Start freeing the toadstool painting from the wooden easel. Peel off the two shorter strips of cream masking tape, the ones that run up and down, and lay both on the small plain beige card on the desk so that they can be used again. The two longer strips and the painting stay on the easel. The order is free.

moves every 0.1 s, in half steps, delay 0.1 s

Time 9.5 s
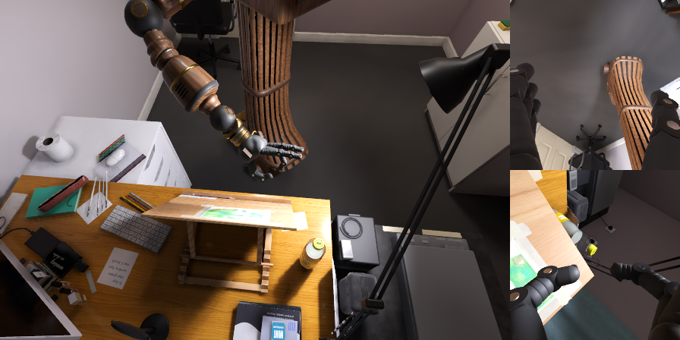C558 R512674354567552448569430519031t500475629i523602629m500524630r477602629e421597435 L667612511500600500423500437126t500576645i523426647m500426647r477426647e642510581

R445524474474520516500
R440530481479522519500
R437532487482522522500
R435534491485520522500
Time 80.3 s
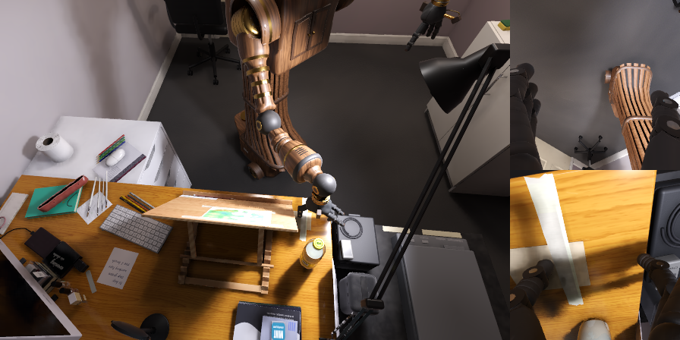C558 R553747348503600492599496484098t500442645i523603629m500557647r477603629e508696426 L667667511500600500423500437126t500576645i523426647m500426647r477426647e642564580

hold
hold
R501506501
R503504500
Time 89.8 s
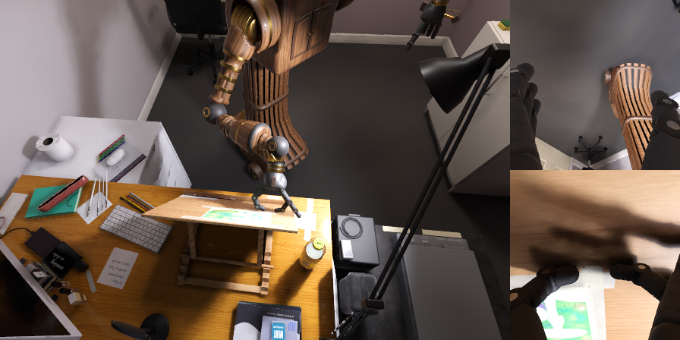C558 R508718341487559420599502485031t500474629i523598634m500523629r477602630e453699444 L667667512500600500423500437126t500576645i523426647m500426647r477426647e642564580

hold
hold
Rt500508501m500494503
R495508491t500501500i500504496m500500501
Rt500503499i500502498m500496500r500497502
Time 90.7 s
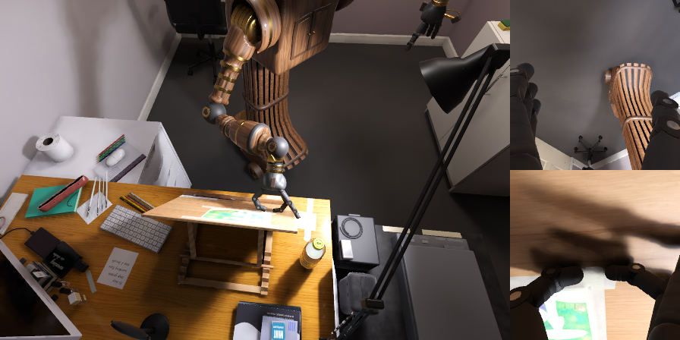C558 R507718341487559420599502486020t500479627i523598634m500517627r477598633e452699444 L667667512500600500423500437126t500576645i523426647m500426647r477426647e642564580

Rt500503500m500497500r500494505
Ri500493505m500499501r500494505
Rt500504500m500498501
Rt500505500m500497500r500493505
hold
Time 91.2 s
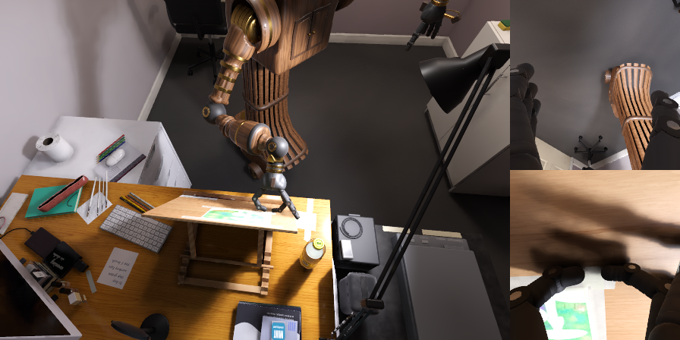C558 R508718341487558420599502486016t500480627i523596635m500514627r477596635e452699444 L667667512500600500423500437126t500576645i523426647m500426647r477426647e642564580

Rt500506499m500497499r500493505
R497506494500498497500m500498500
R497506494500494494500t500506499m500498500
R497504494500492494500
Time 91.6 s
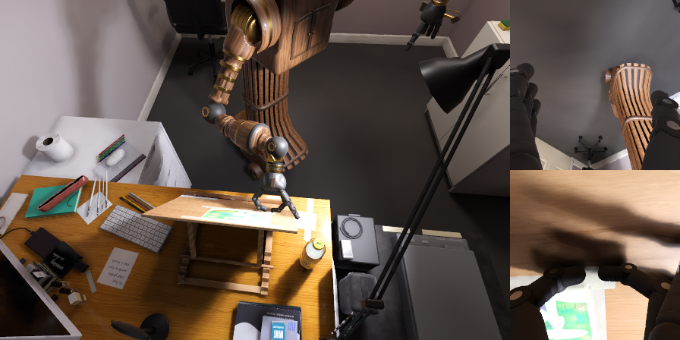C558 R507718341488558420599501486012t500481627i523596635m500510627r477596635e451698444 L667667512500600500423500437126t500576645i523426647m500426647r477426647e642564580

R499504496500492494500t500506499i500493505m500498500
R500504497500492494500t500506499r500493505
R500504497499494496500t500502502i500509492m500505504r500506495
R502504496t500502502i500511490r500508493
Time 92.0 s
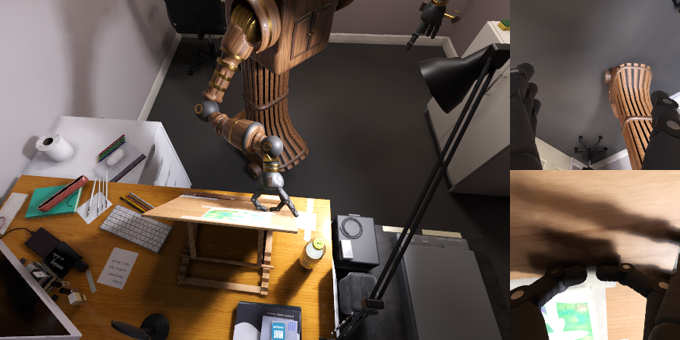C558 R507718341495559419600497492008t500483628i523593637m500508627r477593637e445694443 L667667512500600500423500437126t500576645i523426647m500426647r477426647e642564580

Rt500502502i500511491r500509492
R500502497t500502502i500504497r500506495
Rm500501500
R502502496500500500500t500502501i500498502r500501500
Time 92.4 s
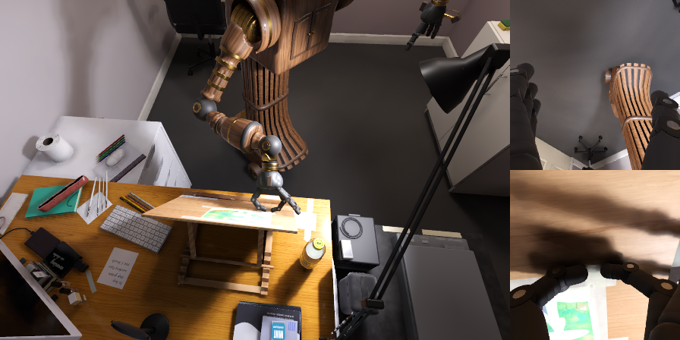C558 R507717342496558419600496493012t500484629i523604627m500513631r477602630e443693443 L667667512500600500423500437126t500576645i523426647m500426647r477426647e642564580

Rt500502501
hold
Rt500502499m500499499
R503504495501498499500t500503498i500498501m500495498r500498502
R505504493t500505497i500495504m500493497r500494505
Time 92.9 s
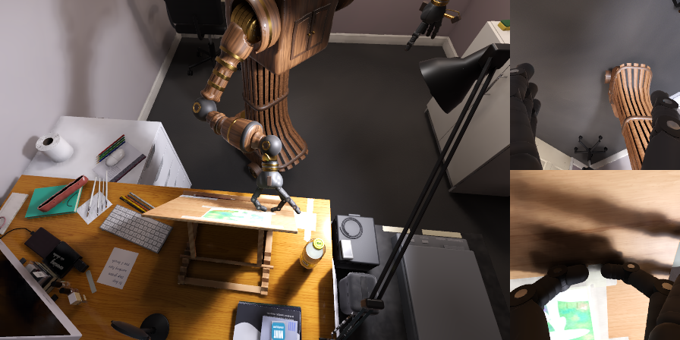C558 R507717342496558419600497493012t500484630i523603629m500514630r477602629e444693443 L667667512500600500423500437126t500576645i523426647m500426647r477426647e642564580

Ri500494505m500493497r500494505
R504504496500500500500t500506498i500494505r500494505
Rt500506498i500494505m500497499r500494505
Rt500506498i500493505r500493505
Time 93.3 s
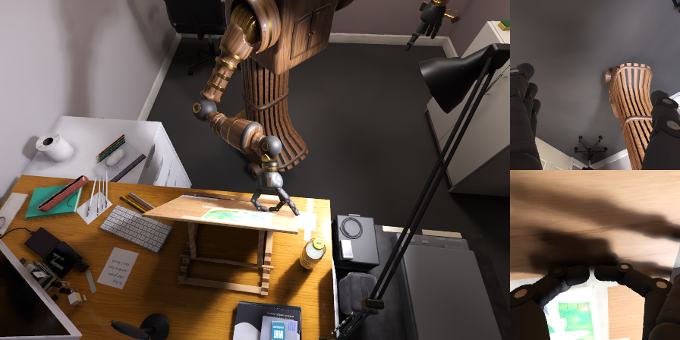C558 R507718341496559419600497493004t500485628i523597634m500506627r477597634e444693443 L667666511500600500423500437126t500576645i523426647m500426647r477426647e642564580

Rt500506498i500493504m500498500r500493505
Rt500507498i500493504m500498500r500494504
Rt500503500i500508494m500505503r500509493
Rt500503500i500511491r500511491
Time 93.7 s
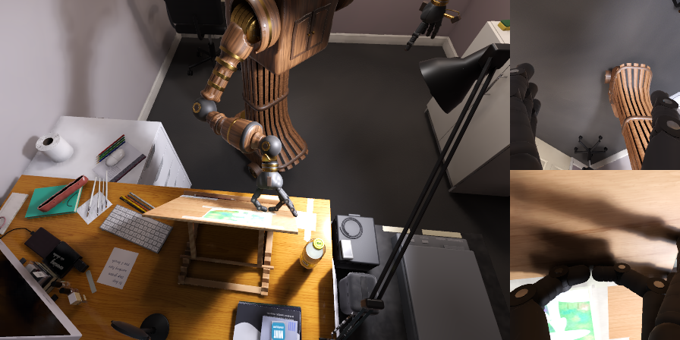C558 R507718341497559419600496493000t500486629i523590638m500504627r477591638e444693443 L667666512500600500423500437126t500576645i523426647m500426647r477426647e642564580

Rt500503500i500515488m500505503r500511491
Rt500500499i500507494m500506502
R506502497501502501500t500491500i500502498m500513501
R509500495500504503500t500487500i500498502m500513500r500501499
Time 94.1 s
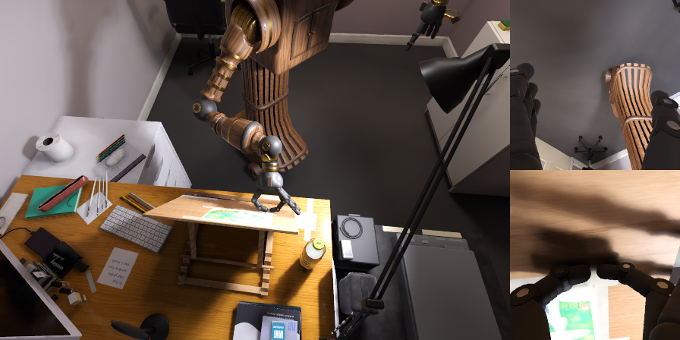C558 R507717341496559419600497493006t500486629i523605627m500510630r477602630e444693443 L667667512500600500423500437126t500576645i523426647m500426647r477426647e642564580

R507500496500506503500t500486501i500502499
R501500499500506503500t500487502
R499500499501506504500t500490502i500501499
R496500498501506504500t500493501
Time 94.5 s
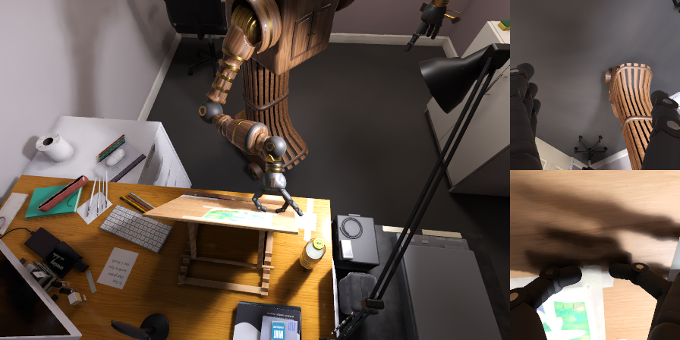C558 R509718341492559419599499489030t500475628i523602630m500522630r477603629e449697443 L668667511500600500423500437126t500576645i523426647m500426647r477426647e642564580

R497500497500504503500
R499502496500504503500t500498501
R497504494t500500501i500502498m500500501
R498506491t500504500i500501499m500498500r500499501
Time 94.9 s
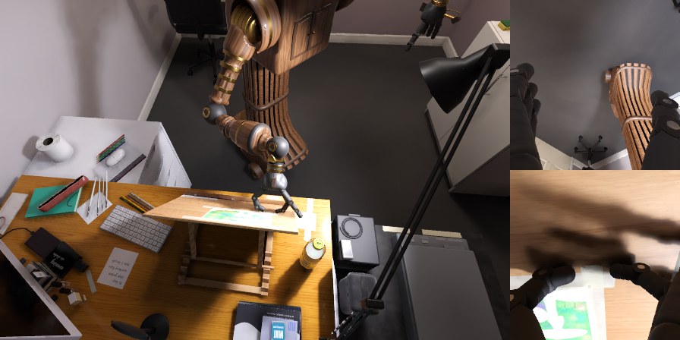C558 R508718341487559420599501485035t500470629i523601631m500523630r477603629e453699444 L667667511500600500423500437126t500576645i523426647m500426647r477426647e642564581

R496506490t500509498i500499501m500492498r500497503
R496508490t500513496i500496503m500486494r500494505
Rt500513495i500494505m500485493r500493506
Rt500508498i500493505m500492497r500494505
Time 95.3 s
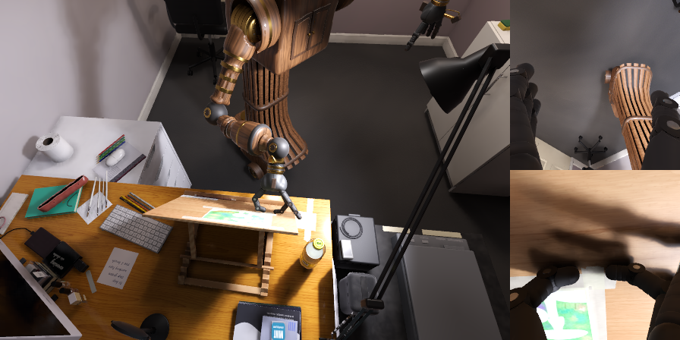C558 R508718340487559420599502485022t500477627i523599632m500516627r477600632e454700443 L667667512500600500423500437126t500576645i523426647m500426647r477426647e642564580

R500504494500500500500t500497503i500505496m500511506r500504496
Rt500495503i500506495r500507493
Rt500494504m500512505r500505495
R499506496t500494504i500502498m500509504r500503497
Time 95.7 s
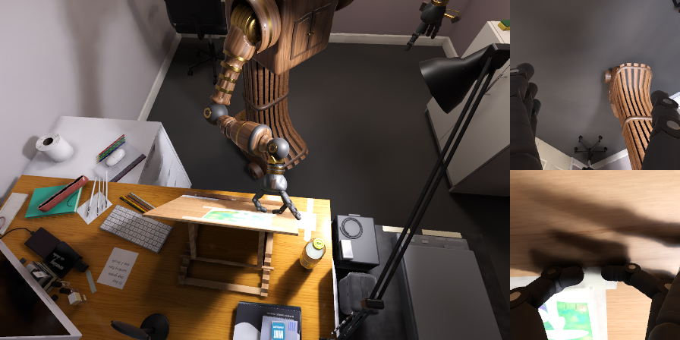C558 R508718340487558420599502485019t500479627i523601630m500516628r477599632e454700443 L667667512500600500423500437126t500576645i523426647m500426647r477426647e642564580

Rt500494504m500509504
Rt500502503i500499501m500502503
R496506490t500506501m500498502
R498508486
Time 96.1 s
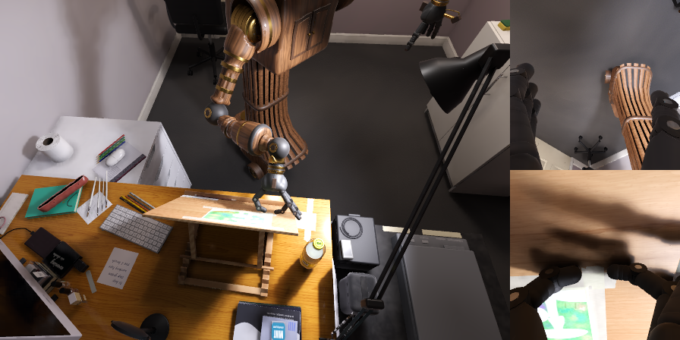C558 R508718340487558420599502485026t500477628i523603629m500520629r477599633e454700444 L667667512500600500423500437126t500576645i523426647m500426647r477426647e642564580

Rm500496501
Rt500499500m500496501
Rm500496501
Rm500499501
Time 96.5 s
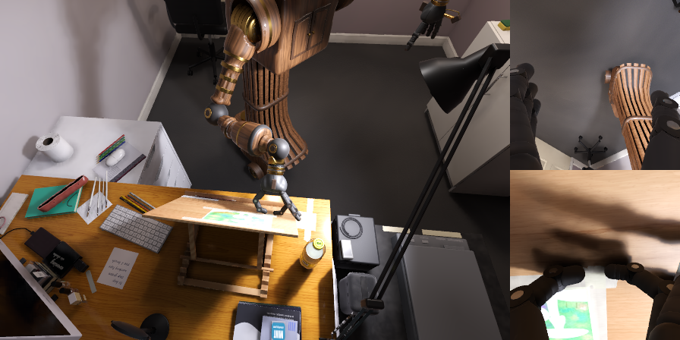C558 R508718339486558420599502485019t500480629i523602629m500517630r477599633e454700443 L667667512500600500423500437126t500576645i523426647m500426647r477426647e642564580

Rt500502500m500499500r500503497
Rt500504499i500497503m500496499r500501499
Rt500505498i500493506m500494497r500497502
Rr500495504
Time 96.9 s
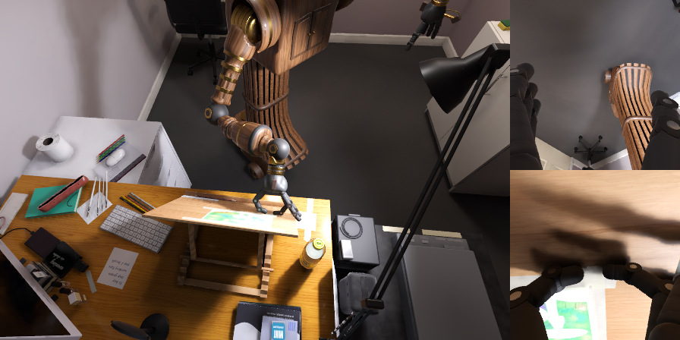C558 R508718339487558420599502485019t500479628i523602630m500516629r477598633e455700443 L667667512500600500423500437126t500576645i523426647m500426647r477426647e642564580

Rt500506498i500493505m500493497r500494504
R496506496501502501500i500493505m500494498r500494504
hold
Ri500493505m500494498r500494504
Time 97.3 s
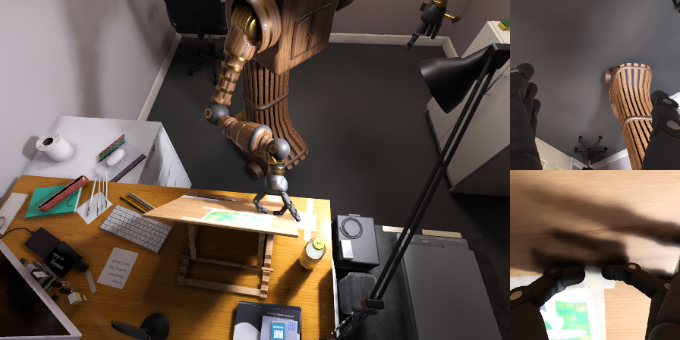C558 R509718339487558420599502485016t500481628i523595635m500514629r477595635e455700443 L667667512500600500423500437126t500576645i523426647m500426647r477426647e642564580

hold
R495506494501506504500
R496504493503512506500
R497504494504514507500t500507498m500494498
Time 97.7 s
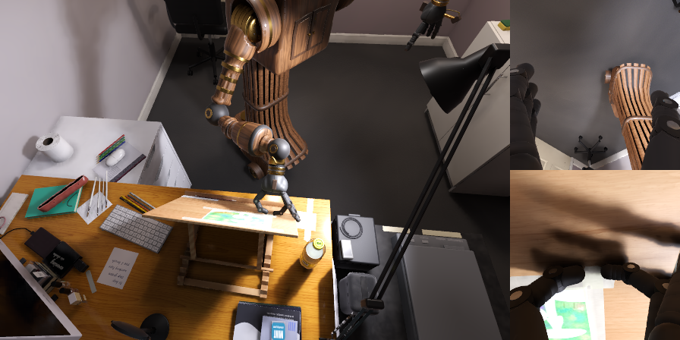C558 R509718338486558420599502484016t500480629i523594636m500513629r477594636e456700443 L667667512500600500423500437126t500576645i523426647m500426647r477426647e642564580

R499504496502514509500m500496499
R500504497502512509500t500508497i500493504
R499504499502512509500t500509496m500497500
R499504499501510507500t500510495i500493504
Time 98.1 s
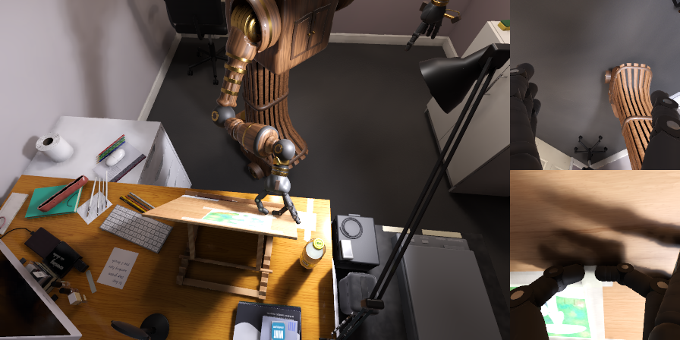C558 R509717338479558421597506478010t500480631i523594636m500507627r477594636e462703443 L667667512500600500423500437126t500576645i523426647m500426647r477426647e642564580

R499504499501510507500t500511495m500498500r500494504
R497502500m500498500
R497500503t500510495m500498500
Rt500510495m500498500
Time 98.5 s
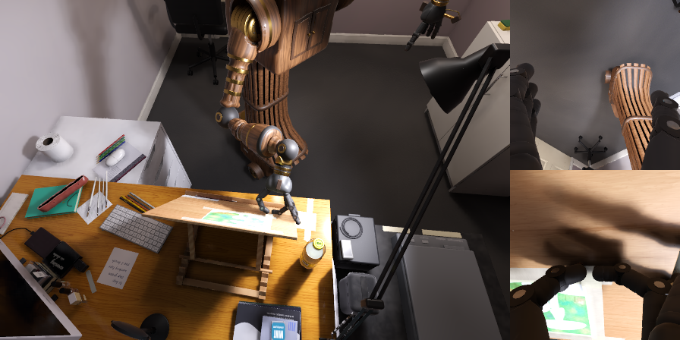C558 R509717339475558422597508475005t500482631i523593636m500505627r477594636e465705443 L667667512500600500423500437126t500576645i523426647m500426647r477426647e642564580

R497502500t500510495m500498500
Rt500511495
R500500500500500500500m500498500
Rt500511494
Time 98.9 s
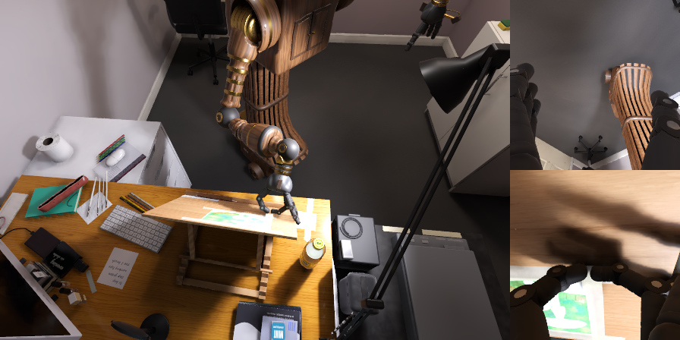C558 R509716339474558423596509474002t500483632i523594636m500503627r477594636e466705443 L667667511500600500423500437126t500576645i523426647m500426647r477426647e642564580

Rt500512494m500498499
hold
hold
R500496500504502499500m500499500
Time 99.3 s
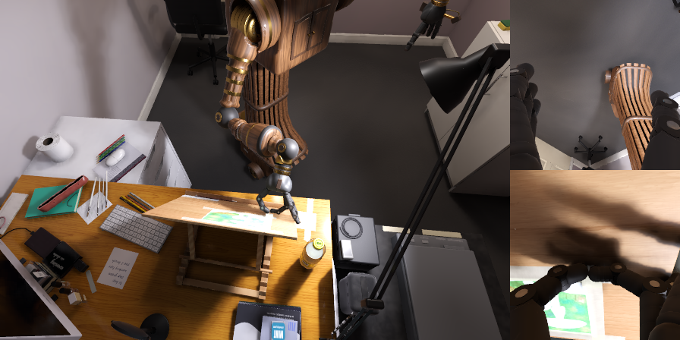C558 R509716339475558422597508475000t500483632i523593636m500501627r477594637e465705443 L667667511500600500423500437126t500576645i523426647m500426647r477426647e642564580

R499492501507504499500m500499500
R499490501508504500500t500512493i500493504
R499490501510504499500m500499500
R497492500507504499500t500511494i500493504
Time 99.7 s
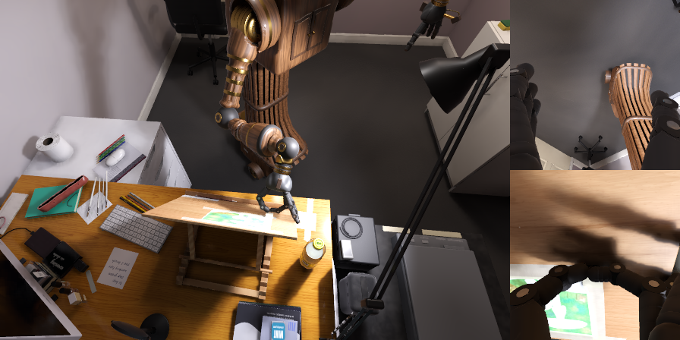C558 R509715340475561425596509475000t500485632i523593637m500500627r477593637e465704442 L667667511500600500423500437126t500576645i523426647m500426647r477426647e642564580

R499494499504502499500t500511494i500493504m500498500r500496503
R500498497503502500500i500494503
Ri500495503
Ri500496503m500497499
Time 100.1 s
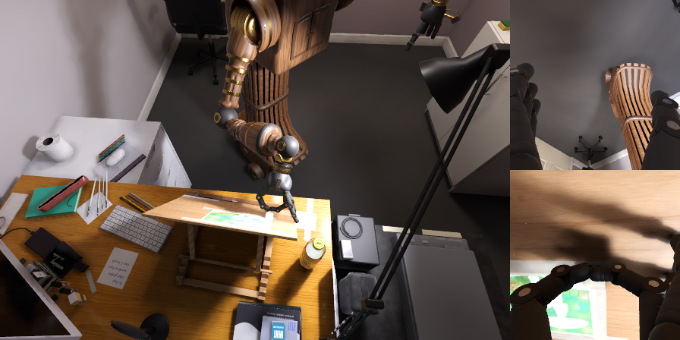C558 R509714340475564428596509475000t500487632i523585641m500501628r477592638e465702440 L667667511500600500423500437126t500576645i523426647m500426647r477426647e642564580

Rt500510494i500496502
Ri500496502r500499500
Rt500506495i500502499m500501500r500501499
R504502496t500499497i500510494m500510502r500506496
Rt500495498i500517489m500515503r500510492
R506500497t500494498i500512492
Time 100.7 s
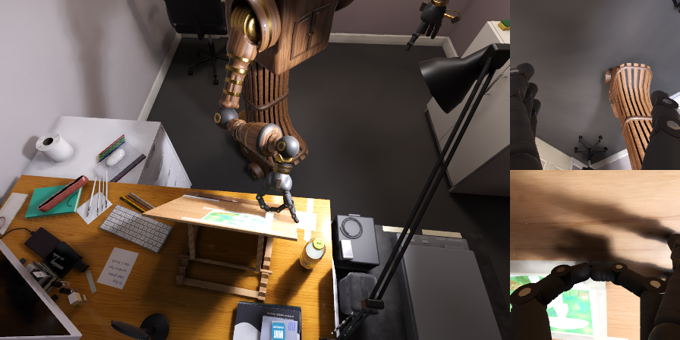C558 R509714340475565428596509475000t500486631i523586641m500503628r477593638e465702439 L667667511500600500423500437126t500576645i523426647m500426647r477426647e642564580

R504498499t500495498i500510493m500509502r500507494
R501498499t500497498i500506495m500507502r500504496
Rm500504501
R500498500t500499499m500501500r500503497
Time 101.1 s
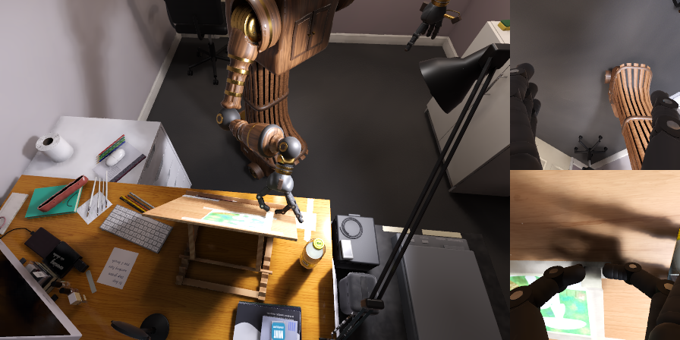C558 R510714339474565428596509474018t500480629i523602630m500516631r477601631e467703439 L667667511500600500423500437126t500576645i523426647m500426647r477426647e642564580

Ri500503497r500503498
hold
Rt500504501i500503497m500496500
Rt500505501m500495500
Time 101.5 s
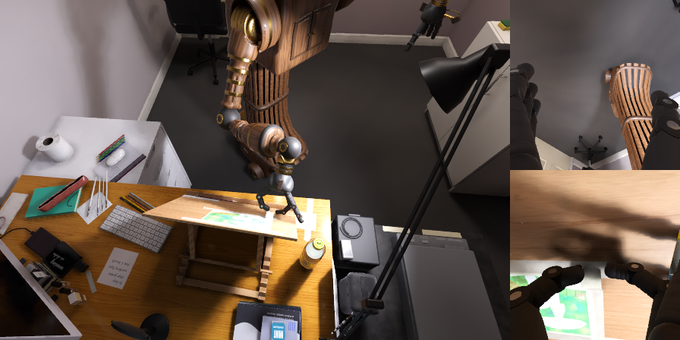C558 R510714339474565428596510474020t500480628i523600632m500518631r477601630e467703439 L667667511500600500423500437126t500576645i523426647m500426647r477426647e642564580

R499500501500498497500m500495500
Rt500505500m500495500
R499498501500496497500t500505499m500495500
R497500500500496497500t500505499m500500499
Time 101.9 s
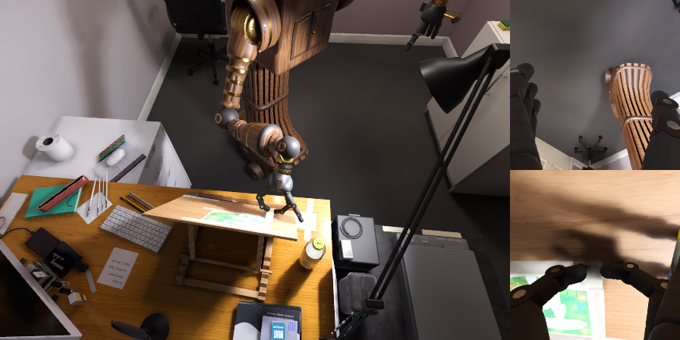C558 R509714340476565428596508475013t500482630i523599633m500513631r477602629e466702439 L667667511500600500423500437126t500576645i523426647m500426647r477426647e642564581

R496500501500498497500t500506498m500500499
R494498500499498499500t500507498
hold
R497500500t500506498m500499499
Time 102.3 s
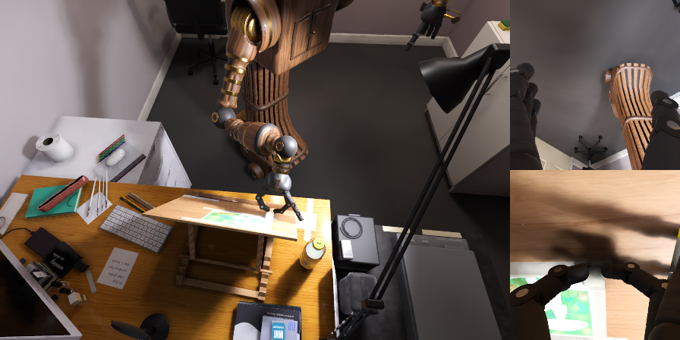C558 R509714340479565427597506477012t500485631i523599633m500514631r477602629e462701439 L667667511500600500423500437126t500576645i523426647m500426647r477426647e642564580

Rt500506498
Rt500506498m500499499
R500498500t500506498
R500498500
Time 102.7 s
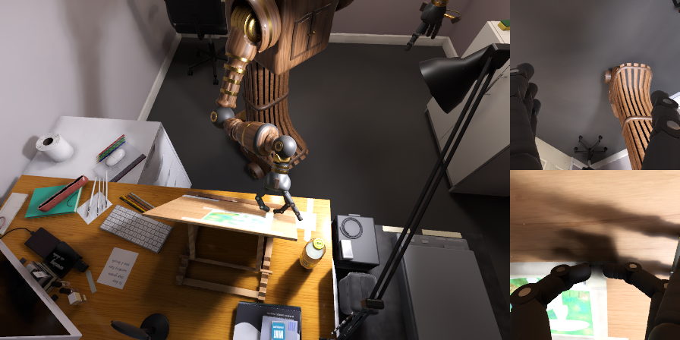C558 R508714340479565427597506477011t500487631i523599633m500516631r477602629e461701439 L667667511500600500423500437126t500576645i523426647m500426647r477426647e642564580

Rt500506498m500499499
Rt500506498
R503496500503502500500
R504492499504504502500t500502497m500496498
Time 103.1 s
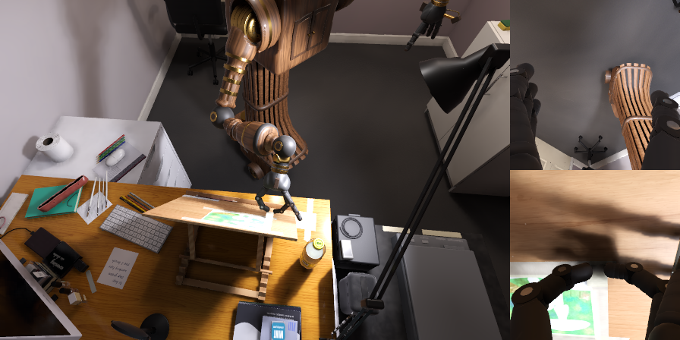C558 R508714340479565427597506477011t500488631i523599633m500517631r477602629e461700439 L667667511500600500423500437126t500576645i523426647m500426647r477426647e642564580

R507492499505504503500t500504496i500502498m500493497r500497503
R507492499505504503500t500506494i500498502m500490495r500494505
R504492499505506503500i500495504r500494505
R504492499505506503500i500494504m500492496r500494505
